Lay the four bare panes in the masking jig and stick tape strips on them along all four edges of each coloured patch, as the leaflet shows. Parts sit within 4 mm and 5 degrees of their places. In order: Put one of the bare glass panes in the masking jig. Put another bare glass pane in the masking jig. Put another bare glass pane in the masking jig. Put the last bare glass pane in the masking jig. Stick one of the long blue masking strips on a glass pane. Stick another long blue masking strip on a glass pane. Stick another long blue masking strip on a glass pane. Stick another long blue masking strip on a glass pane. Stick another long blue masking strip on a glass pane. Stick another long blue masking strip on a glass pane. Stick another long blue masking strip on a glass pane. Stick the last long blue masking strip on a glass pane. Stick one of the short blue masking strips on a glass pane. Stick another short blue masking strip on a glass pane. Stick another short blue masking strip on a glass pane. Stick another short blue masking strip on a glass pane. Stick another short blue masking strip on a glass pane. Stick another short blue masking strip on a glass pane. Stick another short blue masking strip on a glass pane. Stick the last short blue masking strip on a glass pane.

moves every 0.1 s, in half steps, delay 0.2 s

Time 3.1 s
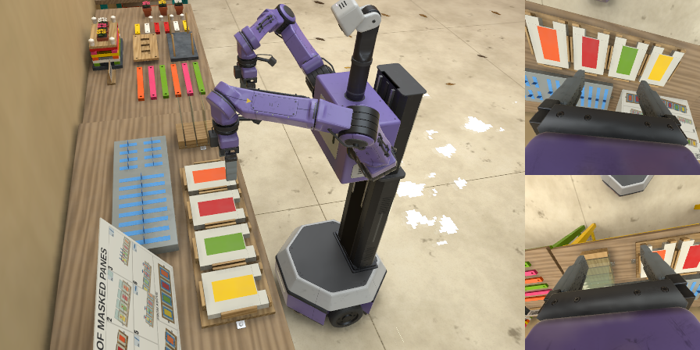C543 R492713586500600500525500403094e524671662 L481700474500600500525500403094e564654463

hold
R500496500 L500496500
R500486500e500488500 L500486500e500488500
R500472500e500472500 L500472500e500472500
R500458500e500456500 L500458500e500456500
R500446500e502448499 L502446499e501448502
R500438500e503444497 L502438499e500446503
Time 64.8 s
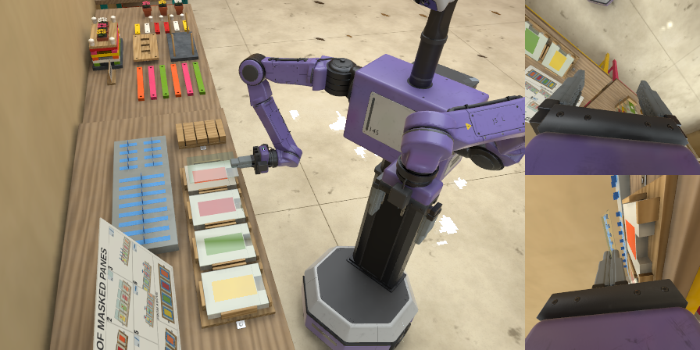C543 R479752537403501478501600500003e499679576 L571660388500600500572500430094e648614421

hold
hold
R496508501503500500500
R490518500506500498500
R486528501507500496500e487502462
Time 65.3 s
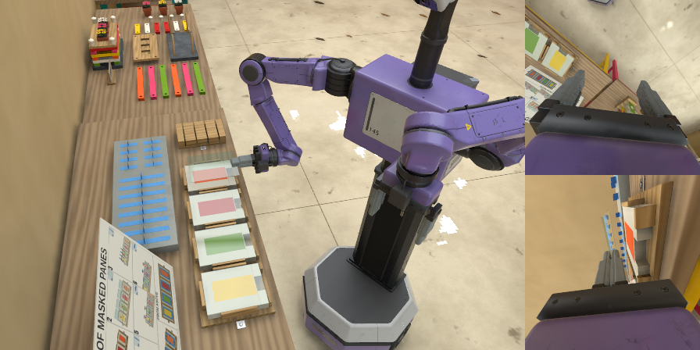C543 R479752538403501477501600500003e500679577 L571660388500600500572500430094e648614421

R486530501509500495500e486504452
R490526500
R494520499
R497512497
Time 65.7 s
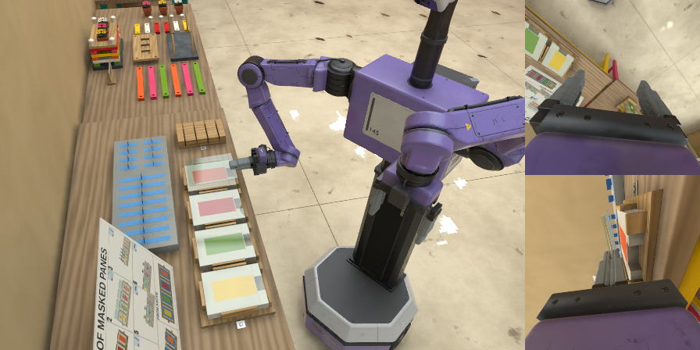C543 R477756539403504477503600504003e498680571 L571660388500600500572500430094e648614421

R496506495
R495500491
R495500491
R496506493497500503500
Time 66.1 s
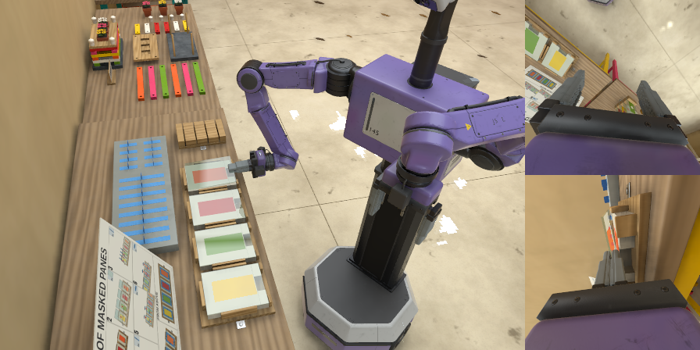C543 R476759538403505478504600506003e497681568 L571660388500600500572500430094e648614421

R496512495494500505500
R497516497491498508500
R496514498489498506500
R497510500
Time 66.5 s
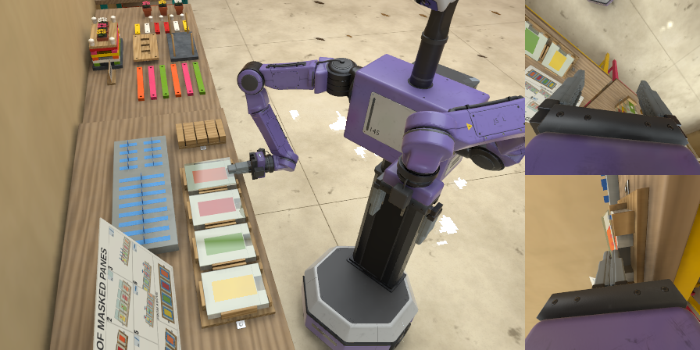C543 R476760537402503478502600504003e498683568 L571660388500600500572500430094e648614421

R500504500
hold
hold
hold
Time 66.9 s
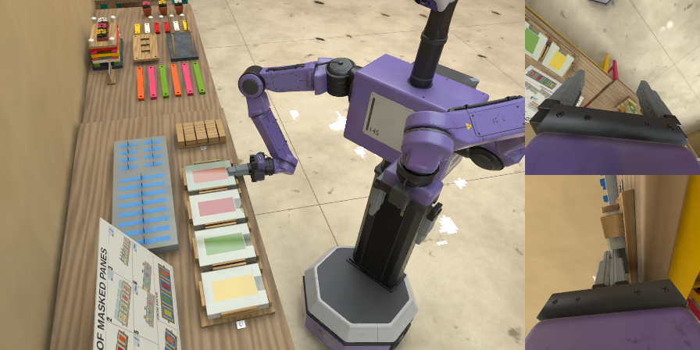C543 R476762537403500477500600500003e498687568 L571660388500600500572500430094e648614421

hold
R500500500500500500510
hold
L502500499
R500498500
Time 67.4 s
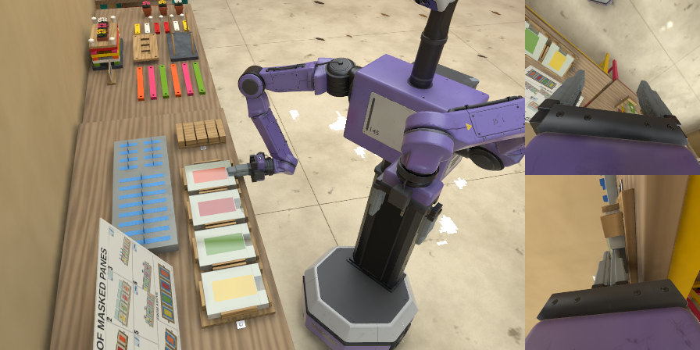C543 R476762537403500477500600500013e498687568 L571660388500600500572500430094e648614421

hold
L503500497
R510498502 L505500496
R529496507 L508500494
R542492510 L508500494
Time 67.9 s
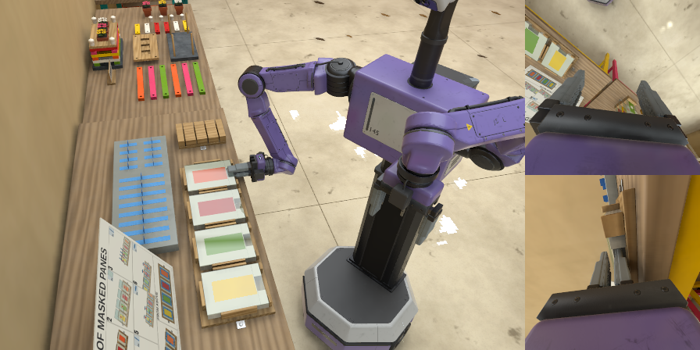C543 R476762537403500477500600500013e498687569 L572660388500600500572500430094e648614421

R544484513 L511498494
R531468503 L512498493
R511452491 L512500490
R492450468500500497500 L513500487
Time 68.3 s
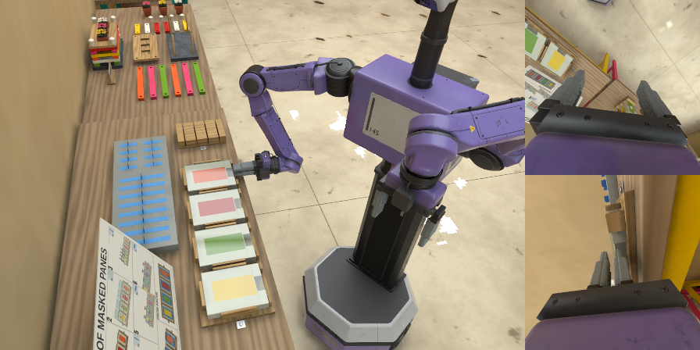C543 R482761539403500478500600500013e500688573 L573660387500600500572500430094e649614421

R477464444502500496500 L513500487
R471482415504502492500 L514500486
R472492394507508489500 L515500487
R483494382509516482500 L517500486
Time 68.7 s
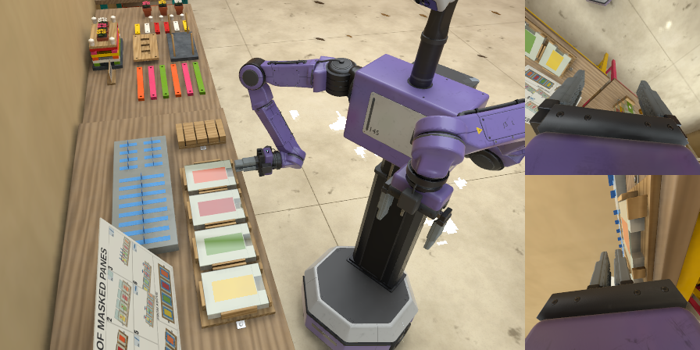C543 R482753535403502478502600500013e499682573 L575660385500600500572500430094e650614420

R496492379512522477500 L517500486
R513488383516526472500 L519500485
R525486392519526469500 L519500485
R531486402520524468506 L519500485
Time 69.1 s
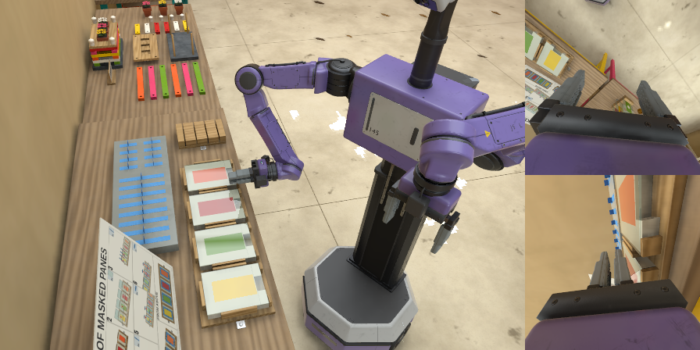C543 R478752515402511486511599505013e496680560 L578660382500600500572500430094e652615420

R533488411520522465500 L519500485
R534488418519520464500 L517500486
R532488422519516461500 L519500485
R530488426518512459500 L519500485
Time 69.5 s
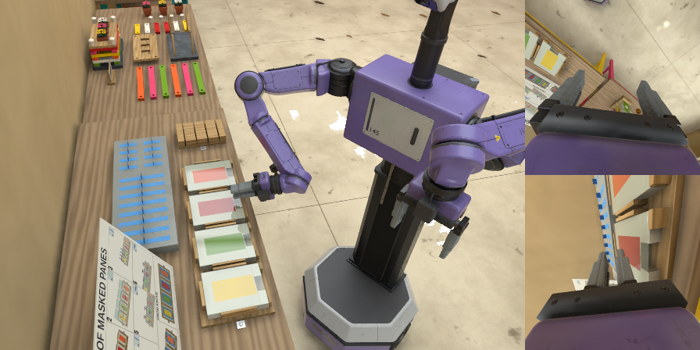C543 R483749495406533505533593514019e496679543 L581660379500600500572500430094e655615419

R524488428516508456500e506488464 L519500485
R518492431513504456500e503494479 L517498486
R511494434510498456500e503498487 L517498486
R505498437507494455500e502504493 L517498486
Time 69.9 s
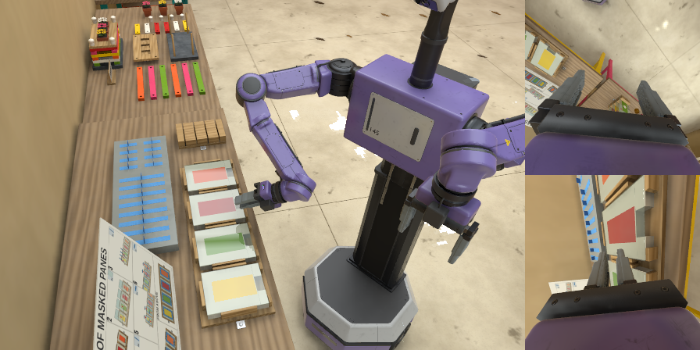C543 R488747482418554517557580521019e497676535 L585660377500600500572500430094e657616418

R498498437504490455500 L517500486
R490500441503488456500 L515500487
R484502443500486456500 L515502487
R478506445498486457500 L514500489
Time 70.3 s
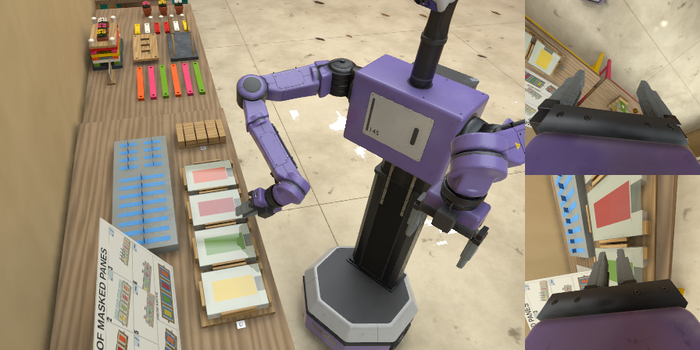C543 R489747472432571518573563525019e497677534 L587660374500600500572500430094e658616418

R472506448496484457500e501516504 L514500489e509508492
R468508449496482457500e501518502 L512500490
R463508452494482458500e503522500 L511500491
R461508452493482459500 L511500491
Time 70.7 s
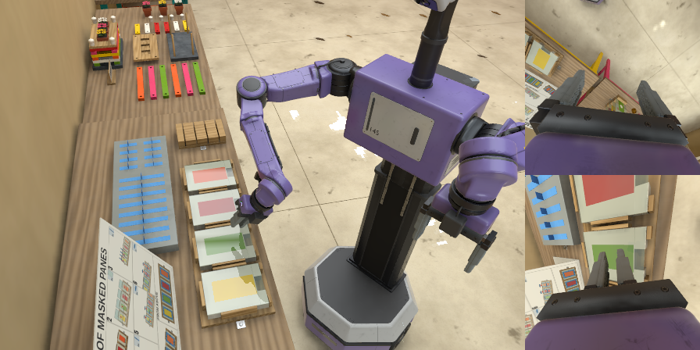C543 R486748460455588512586539533019e497679534 L590660372500600500572500430094e660617417

R458508455491482458500 L509500492
R454510457493482459500 L508500494
R453510458491482461500 L506500495
R456510466493486467500 L505500496
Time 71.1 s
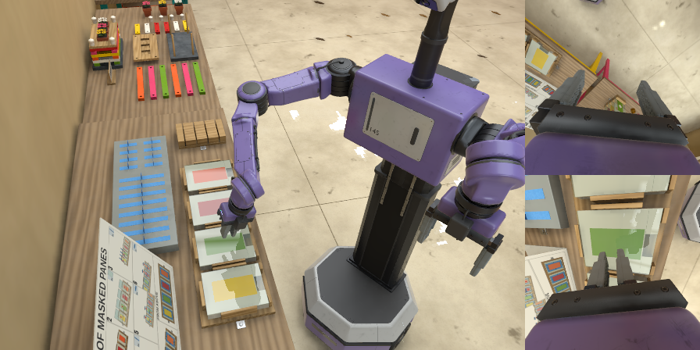C543 R480749453475597506589520541019e498681532 L592660370500600500572500430094e661618416

R466508474494488477500 L505500496
R479506487496492485500
hold
hold
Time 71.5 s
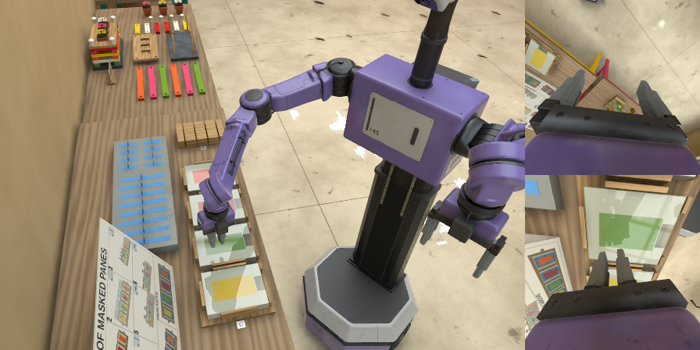C543 R472750446498600500587502549019e502684523 L593660369500600500572500430094e661618416

hold
hold
hold
hold
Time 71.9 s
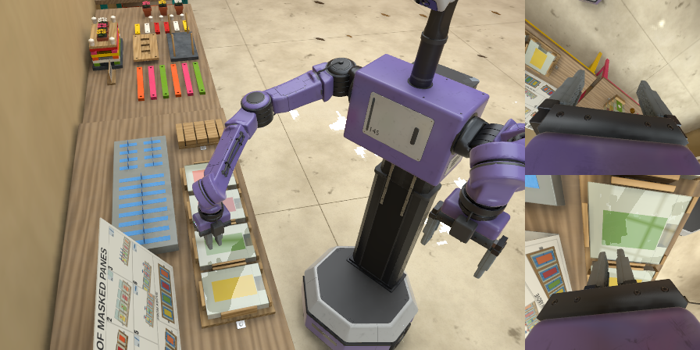C543 R471750445500600499586501550019e502684523 L593660370500600500572500430094e661618416

hold
hold
R498500501
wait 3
B501500499
B508500494
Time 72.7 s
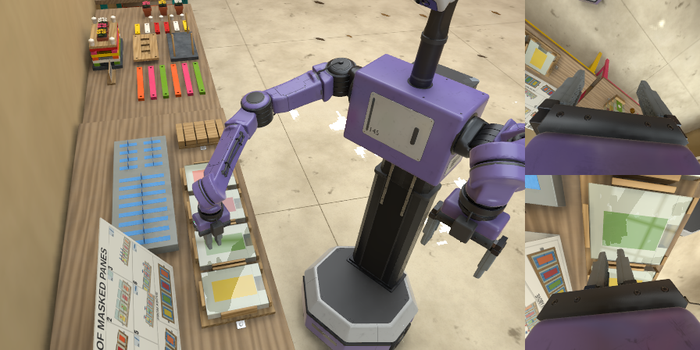C543 R471751445499600500586501550019e502684523 L593660370500600500572500430094e661618416

B520500484
B535499471
R490508498 L486506493 B548498460
B558498453
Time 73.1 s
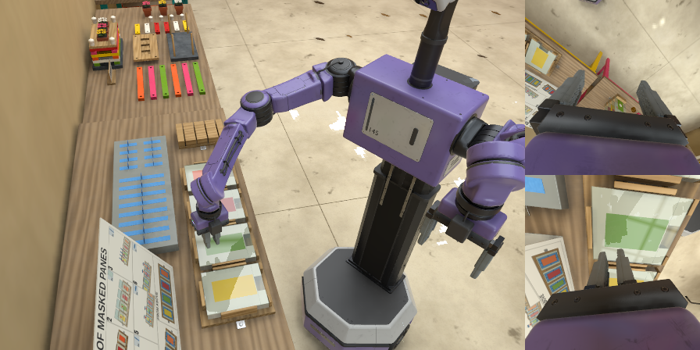C543 R467750446499600499588501548019e497684523 L587659368499600500570500428094e652618410

B563497451
B564497449
R503498503500502500500 B561497451
L502496506 B553498458
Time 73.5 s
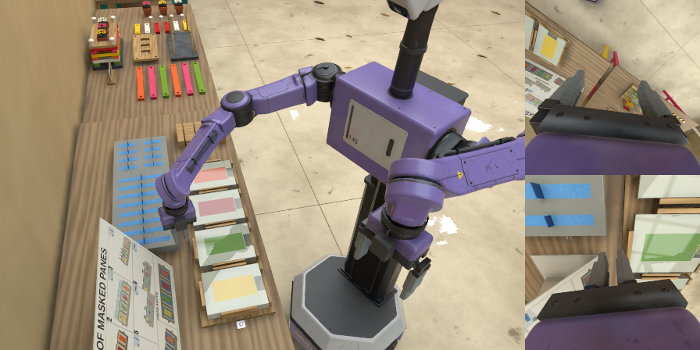C543 R439751452499600500593501536019e480684524 L547660357500600500560500420094e618618390

B542498466
L505496503 B529499477
R507494502 B514500490
R510492500500498500500 L514496501
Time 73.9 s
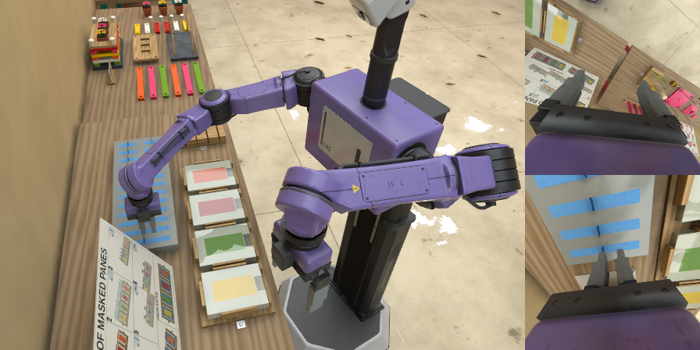C543 R417752460500600500597500524019e468684527 L513660354501600500550500413094e591618379

hold
hold
hold
L492502499
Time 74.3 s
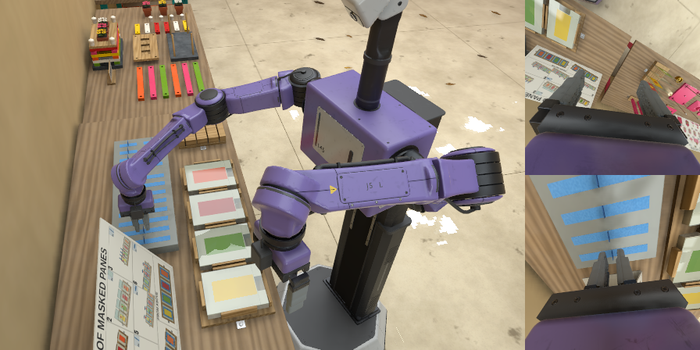C543 R417751460500600500597500524019e467684526 L512660353500600500549500413094e591618379

hold
hold
R503496500
hold
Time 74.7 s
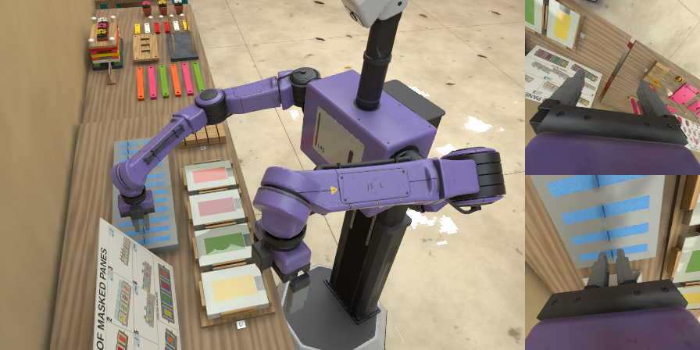C543 R416751460500600500597500524019e467684526 L511660353500600500549500413094e591618379

hold
hold
R499512493
R499522486500502500500
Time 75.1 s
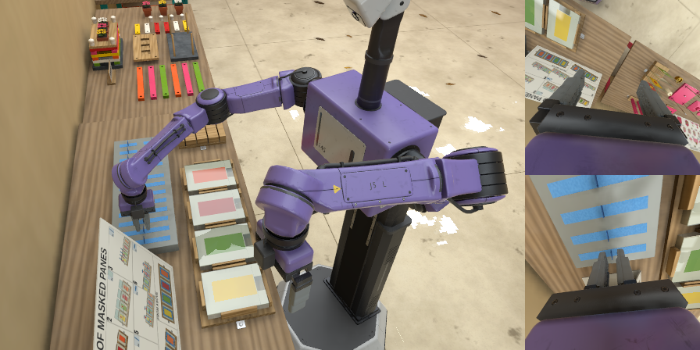C543 R416751460500600500597500524019e467684526 L512660353500600500549500413094e591618379

R499530480
R498528481500502500500
R497520487
hold
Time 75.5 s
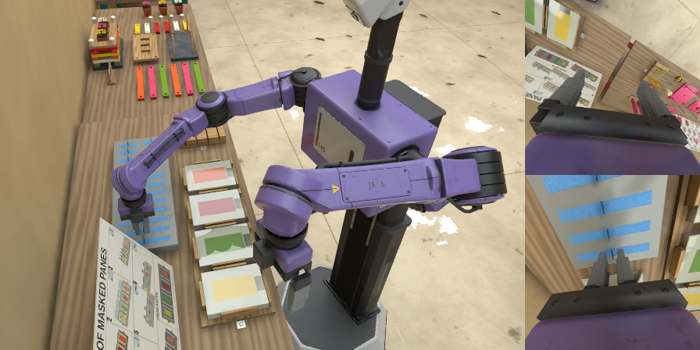C543 R416754458500600500597500523019e468685521 L512660353500600500549500413094e591618379

hold
hold
hold
R502512499
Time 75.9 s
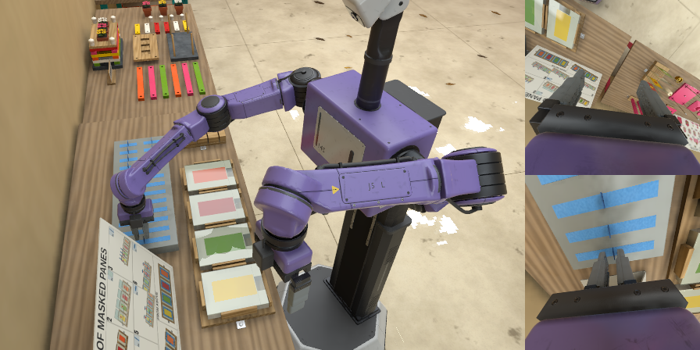C543 R416756457500600500597500523019e469686520 L512660353500600500549500413094e591618379

R502524499
R503534500
R501530502
R501520502
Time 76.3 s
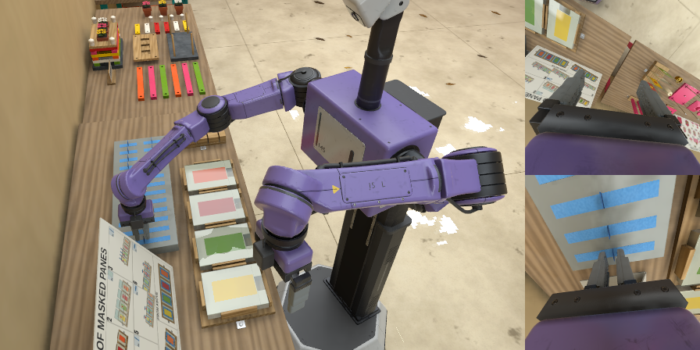C543 R416759457500600500597500523019e469687519 L512660353500600500549500413094e591618379

R500508500500500500482
R502502499
R500502500
R500500500
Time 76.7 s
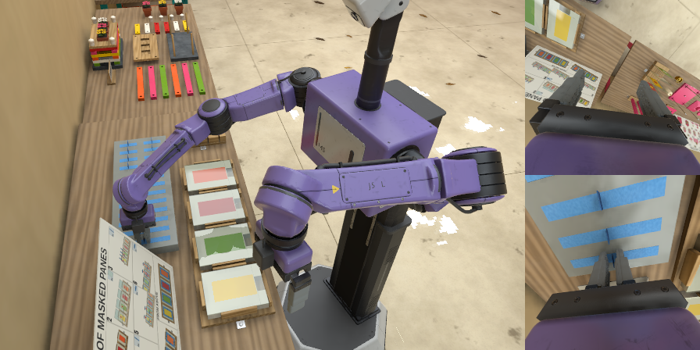C543 R416762457500600500597500523001e470688518 L512660353500600500549500413094e591618379

R500500500498502501500
R499498498498502507500
R500492500496500514500
R500474500e490492532
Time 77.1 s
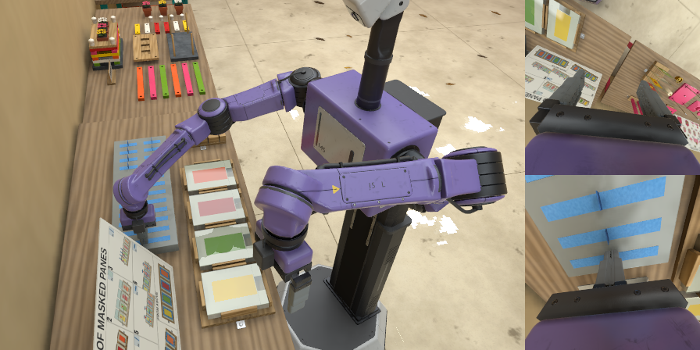C543 R416762457500600500597500523001e470688519 L512660353500600500549500413094e591618379

R500452500498500504500e491486520
R500428500501500494500
R506414501502500490500
R524420504502500490500
